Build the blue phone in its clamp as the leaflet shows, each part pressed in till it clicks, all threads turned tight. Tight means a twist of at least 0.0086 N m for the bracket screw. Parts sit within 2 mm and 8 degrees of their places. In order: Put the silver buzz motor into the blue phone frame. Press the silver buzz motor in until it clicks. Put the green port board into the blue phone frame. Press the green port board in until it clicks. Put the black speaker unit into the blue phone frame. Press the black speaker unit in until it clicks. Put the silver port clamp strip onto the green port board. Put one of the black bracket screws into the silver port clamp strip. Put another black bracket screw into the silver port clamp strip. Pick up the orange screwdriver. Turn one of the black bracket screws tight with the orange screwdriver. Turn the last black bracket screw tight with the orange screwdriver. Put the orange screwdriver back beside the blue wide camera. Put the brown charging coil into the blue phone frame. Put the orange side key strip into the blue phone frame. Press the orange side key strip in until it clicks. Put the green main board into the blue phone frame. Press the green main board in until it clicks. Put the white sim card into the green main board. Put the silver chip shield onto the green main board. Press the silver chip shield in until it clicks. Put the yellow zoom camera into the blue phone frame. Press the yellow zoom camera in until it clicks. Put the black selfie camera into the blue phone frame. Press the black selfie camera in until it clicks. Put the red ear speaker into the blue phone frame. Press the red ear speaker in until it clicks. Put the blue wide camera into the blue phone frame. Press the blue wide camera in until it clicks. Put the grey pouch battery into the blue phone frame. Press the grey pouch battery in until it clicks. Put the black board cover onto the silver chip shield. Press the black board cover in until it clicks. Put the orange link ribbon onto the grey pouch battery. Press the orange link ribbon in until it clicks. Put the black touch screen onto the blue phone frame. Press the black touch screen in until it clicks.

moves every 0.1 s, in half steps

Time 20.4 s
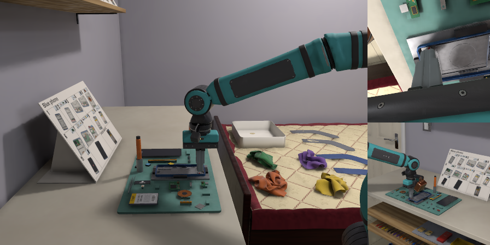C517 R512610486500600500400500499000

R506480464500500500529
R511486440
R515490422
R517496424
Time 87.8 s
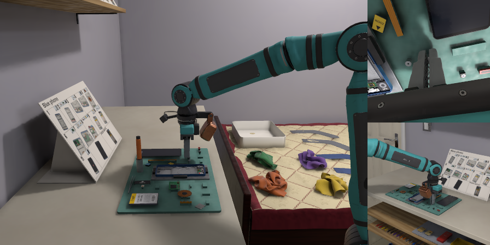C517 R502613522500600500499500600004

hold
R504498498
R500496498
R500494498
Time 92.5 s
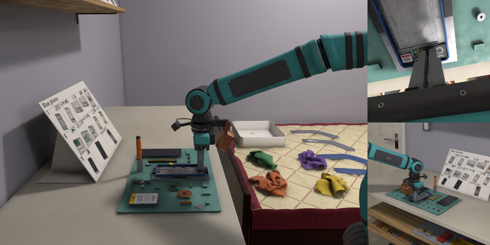C517 R513612495500600500499500600003

hold
hold
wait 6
R502498498500500498510
R502498498500500498506
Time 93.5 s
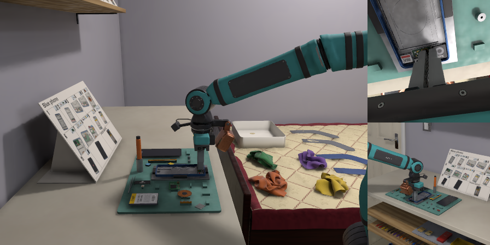C517 R513613495500600500499500600003

hold
hold
R502494500
R502492500
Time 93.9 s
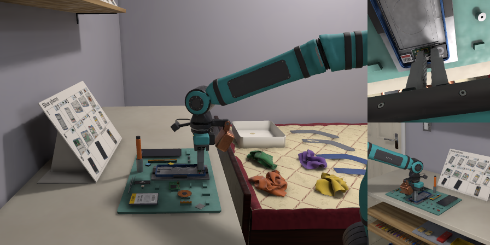C517 R513612495501600500499500600008

R498486500
R492482498
R490482498
hold
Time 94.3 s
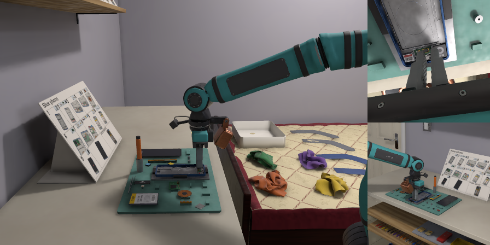C517 R512610495501600500499500600008

hold
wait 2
R482494500
R458488502500500502523
R426480503
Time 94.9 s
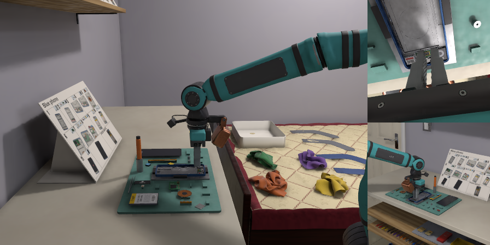C517 R509609495500600500499500600010

R404474505
R390470505
R384470507
R384468507
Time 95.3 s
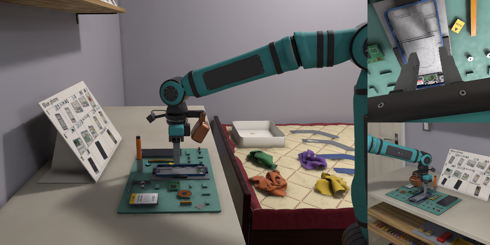C517 R491605496500600500499500600031

R388470505
R404474503
R428480503
R458486502
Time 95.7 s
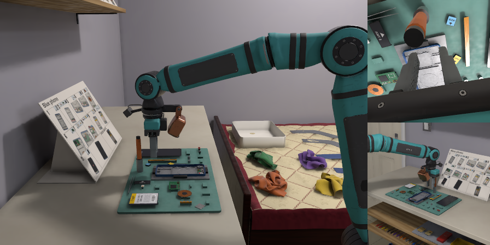C517 R473600497500600500499500600031

hold
hold
hold
R500500498
R496500498
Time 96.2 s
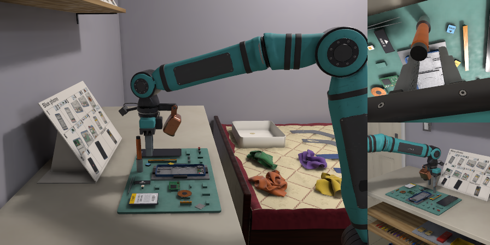C517 R471600497500600500499500600031

R488502498
R480502498
R470504500
R464502500
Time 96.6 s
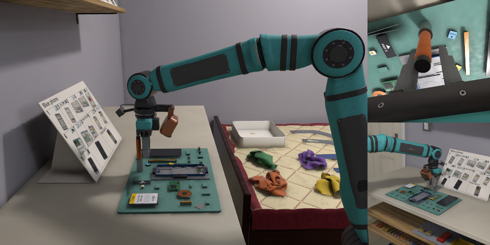C517 R467600497500600500499500600031

R466502500
R474502498
R484498498
hold
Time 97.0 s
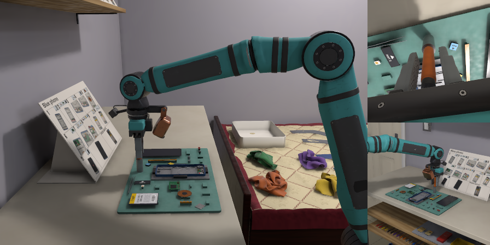C517 R462601497500600500499500600031

hold
R502498500500500500469
hold
hold
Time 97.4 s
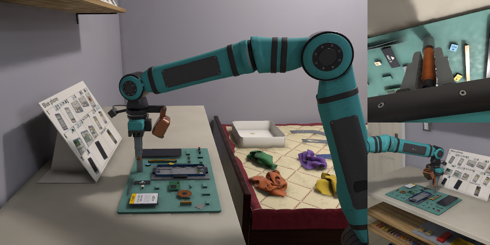C517 R462601497500600500499500600019

hold
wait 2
R502486498
R502472498
R502452498
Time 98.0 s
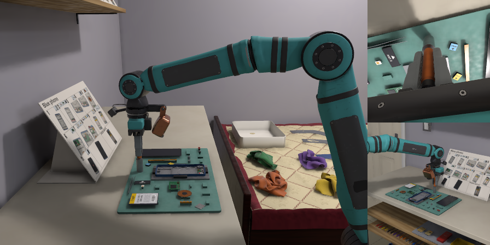C517 R462600497500600500499500600015

R502440498
R504440498
R506448498500496500500
R512466498500476500500
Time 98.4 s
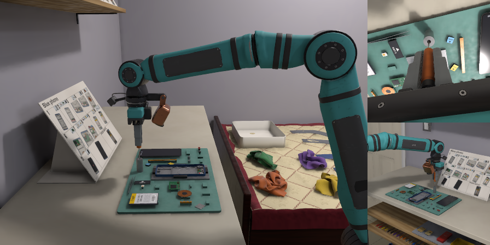C517 R462590497500600500498500600015

R520482496500450500500
R530494496502416500500
R539498493502390500500
R543500493502376501500
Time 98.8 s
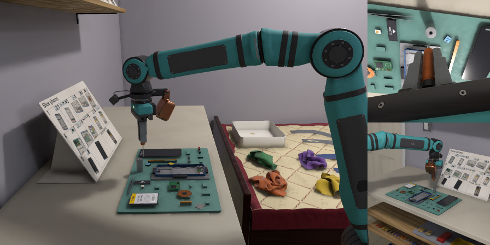C517 R466588496500600500457500590015

R544500492500370500500
R545500494500370500500
R544500493501368499500
R544500493502370499500
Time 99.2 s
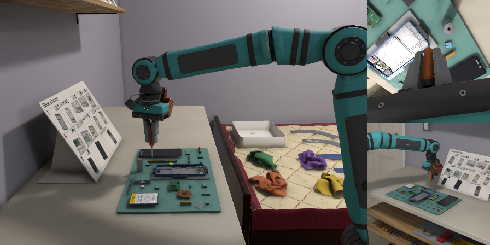C517 R474589496500600500405500532015

R544500491500370500500
R543502492500370500500
R545502493500370500500
R545504494500368500500
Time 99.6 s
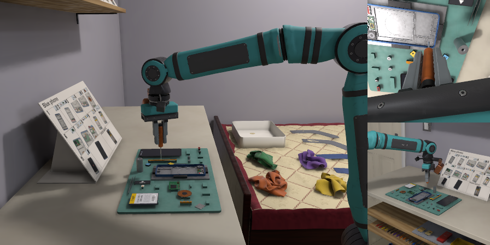C517 R480590494500600500407500464015

R544504493500368500500
R543504493500368500500
R543504495500370500500
R543504495500370500500
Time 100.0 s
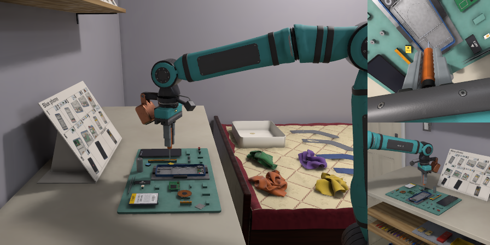C517 R488591493500600500461501408015

R544504494500370500500
R544504493500370500500
R545504494500370500500
R543506494500368500500
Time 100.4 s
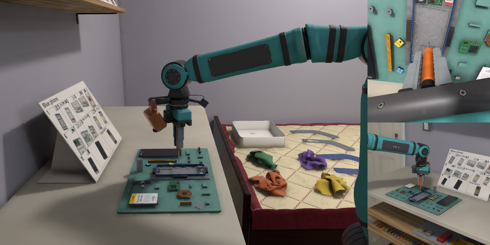C517 R495592493500600501538501407015

R542508493500368500500
R542508493500368500500
R542508492500370497500
R544506493501370497500
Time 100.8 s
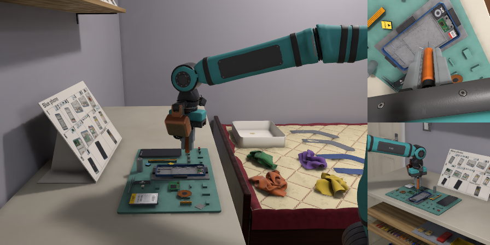C517 R503594492499600500596501472015

R544508494499370498500
R542510495500368500500
R543510495500368500500
R538508493500382500500
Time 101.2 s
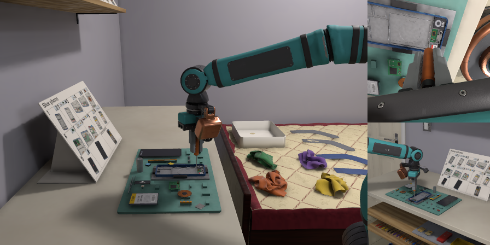C517 R510596491500600500587500550015

R532506496501402498500
R522504495501434498500
R511502498501464499500
hold
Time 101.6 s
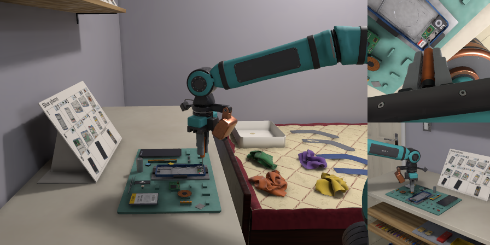C517 R515597490500600500555500584015

hold
hold
R503504501
R503510501500506500500
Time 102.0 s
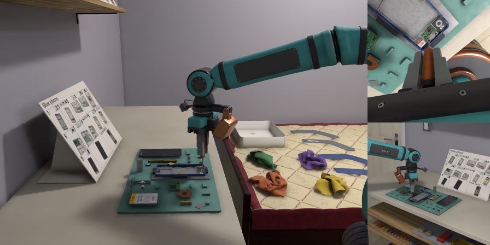C517 R515598490501600500554500584015

R503510501500546500500
R502506499501590502500
R502502499500624503500
R501502499499636501500
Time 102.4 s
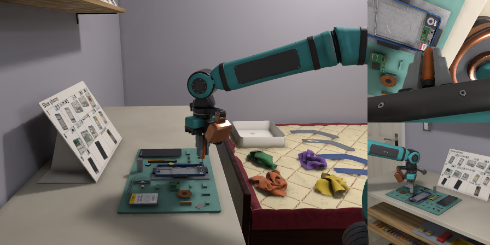C517 R515598490500600501589500546015

R503502499499636502500
R503502499498634499500
R502502498500632500500
R502502500500632500500
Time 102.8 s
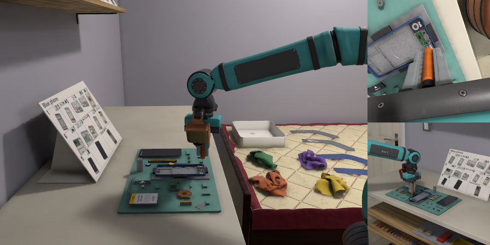C517 R515598490500600500597500476015

R504502499500632500500
R504502498498632501500
R504502499500634500500
R503502500500634500500
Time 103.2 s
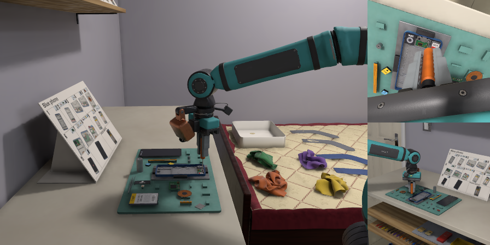C517 R515598490500600500551500414015

R503502499500632500500
R503502499500632500500
R502502498500632500500
R502502498500632500500
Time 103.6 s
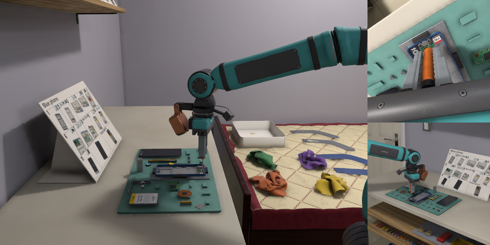C517 R515598490500600500464500407015

R501502498500632500500
R501502497500632500500
R502502499499632498500
R501502498498632499500
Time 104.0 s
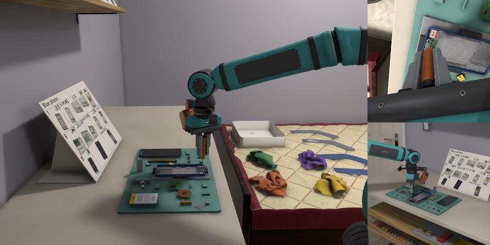C517 R515599490500600500408500461015

R501502498500632500500
R503502499500634500500
R502502498500634500500
R502502498498632500500
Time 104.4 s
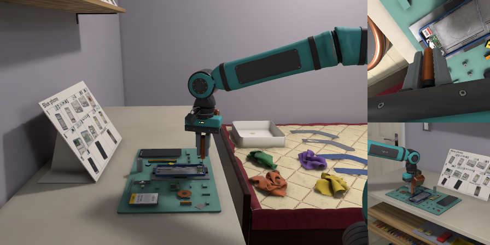C517 R515599490499600500408499539015

R501502497499632498500
R502502499499632498500
R502502499499632498500
R503502500497634500500
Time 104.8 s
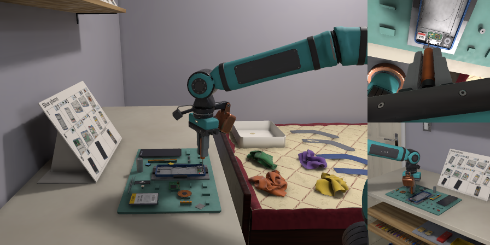C517 R515599490500600501464499593015

R503502499497632501500
R502502499498596499500
R502502498500552500500
hold
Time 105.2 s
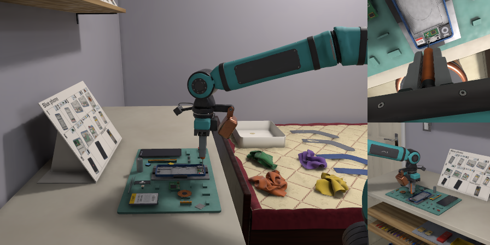C517 R515599490500600501515500599015

hold
hold
R502496500
R502492500500492498500
R502490500500456498500
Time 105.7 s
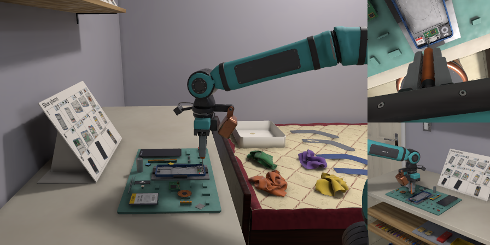C517 R515598490500600500515500599015

R502492498500414500500
R502496498500382500500
R502498498500372500500
R502498501500370500500
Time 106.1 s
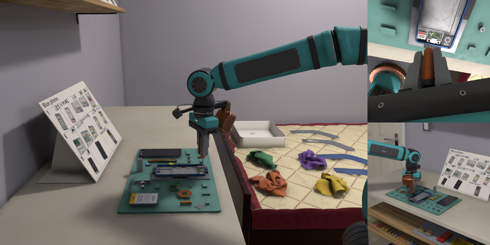C517 R515598490500600500447500585015

R500498500500370500500
R501496498502370501500
R502496499501368502500
R503496498501368502500
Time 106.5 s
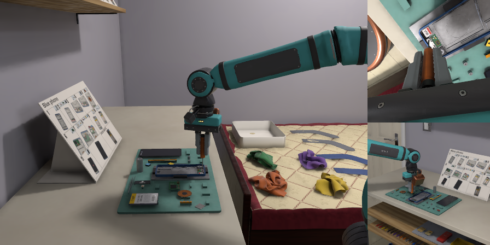C517 R515598490500600500405500532015

R502498499500368500500
R502498500500370500500
R502498500500370500500
R502498499500370500500
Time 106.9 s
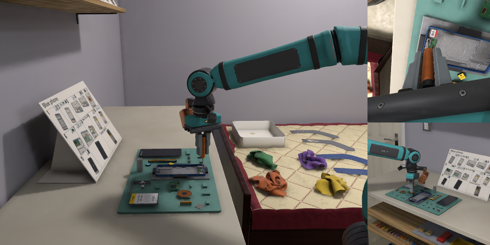C517 R515598490500600500416500445015

R503498499500368500500
R501498498500368500500
R502498499500368500500
R502498499500370500500
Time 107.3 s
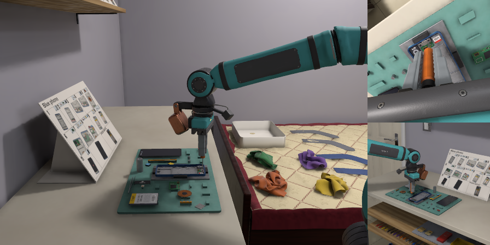C517 R515598490500600500481500402015

R502498499500370500500
R502498500500370500500
R502496500500368500500
R502496501498368499500
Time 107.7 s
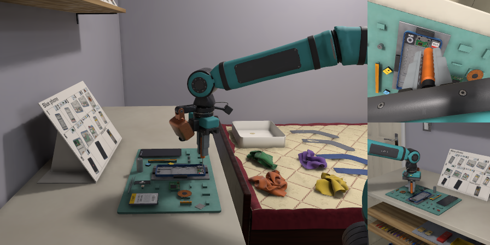C517 R515598490500600501548500413015

R502496501498368499500
R501498498500370500500
R502498499500370500500
R502498499500368500500
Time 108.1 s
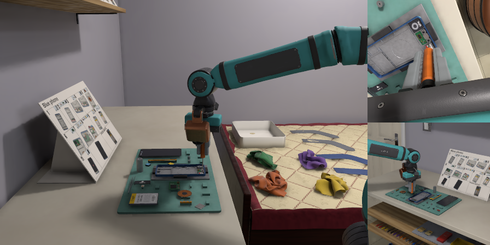C517 R515598490500600500599500483015

R502498499500368500500
R500498500500368500500
R502498498500370500500
R501498498500370500500
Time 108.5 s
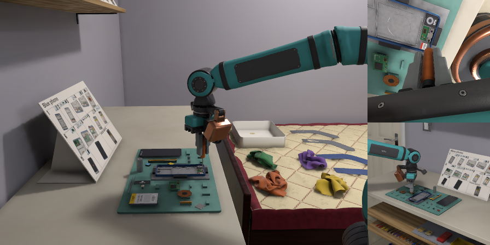C517 R515598490500600500580500559015

R501502498501396498500
R501506499501440499500
R503508500502504499500
R503504501501566502500
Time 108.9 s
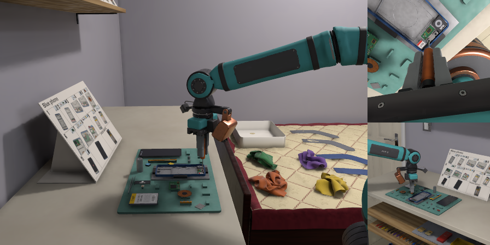C517 R515598490500600500560500580015

R503502501501608502500
R503502500500628500500
R502502501500632500500
R502502501500634500500
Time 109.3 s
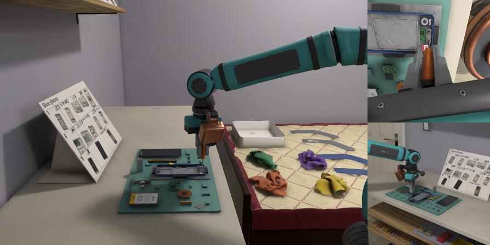C517 R515599490500600500596500528015

R502502499500634500500
R502500498500632500500
R502500500500632502500
R502500499501632502500
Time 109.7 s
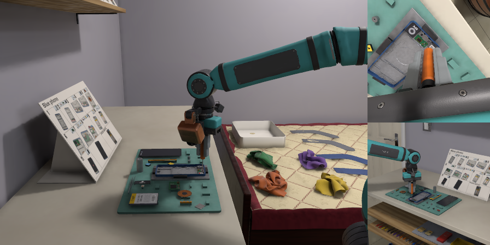C517 R515599490501600500587500450015

R502500499500632500500
R501500499500632500500
R503500500500632500500
R503500499501634503500
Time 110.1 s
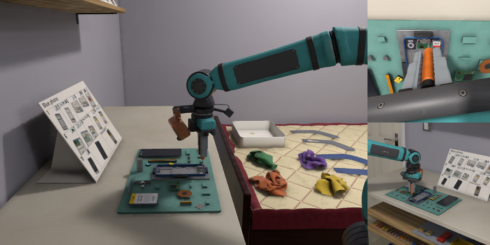C517 R515599490501600500515500401015

R502500499501634502500
R502500498500632500500
R502500498500632500500
R502500499500632500500
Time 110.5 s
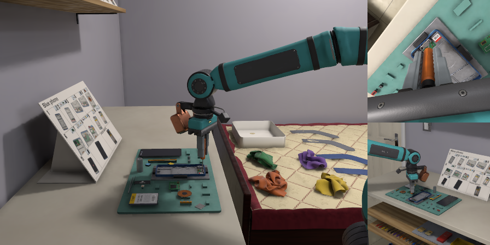C517 R515599490500600500448500415015

R502500499500634500500
R501500499500632500500
R501500498500632500500
R503500499500632500500
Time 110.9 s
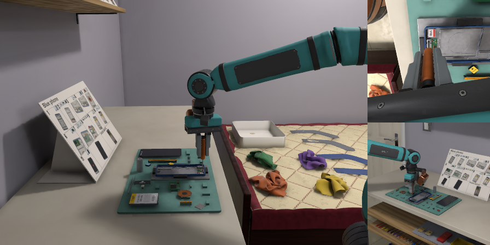C517 R515599490500600500401500488015

R502500498500632500500
R502500498500634500500
R502500498500634498500
R502500499499632498500
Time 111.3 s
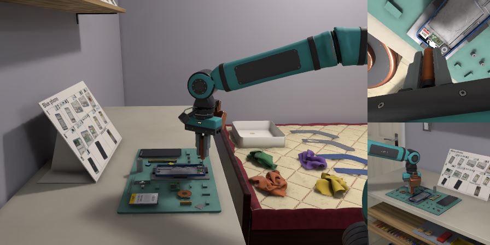C517 R515599490500600501423499563015

R502500499497632499500
R501500499499632501500
R503500499500632500500
R503500499500620500500
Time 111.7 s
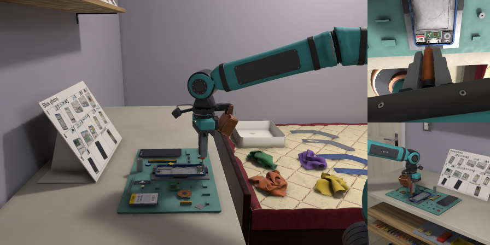C517 R515599490500600501491499600015

R502500500498580500500
hold
hold
hold
R502494498
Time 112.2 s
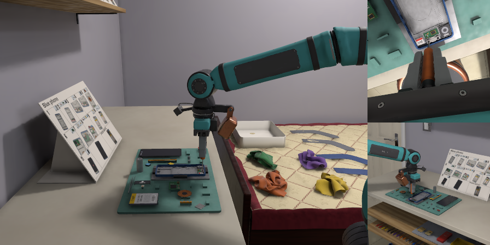C517 R515599490500600500516500599015

R502488498500494500500
R502488498500456500500
R502492500500414500500
R502496500502382500500
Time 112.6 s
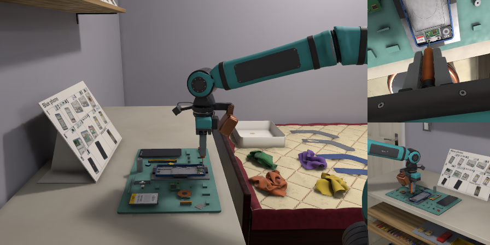C517 R515598490500600500502500600015

R502498500502372500500
R502498499502368500500
R503498499500368500500
R501498498500370500500
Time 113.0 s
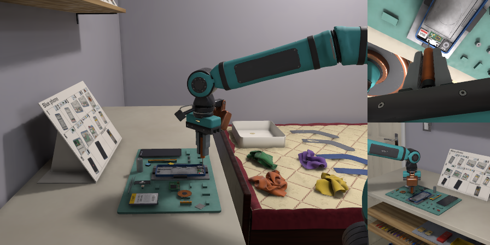C517 R515598490500600500425500566015

R502496499500370500500
R502498499500370500500
R502498499501368502500
R502498500500368502500
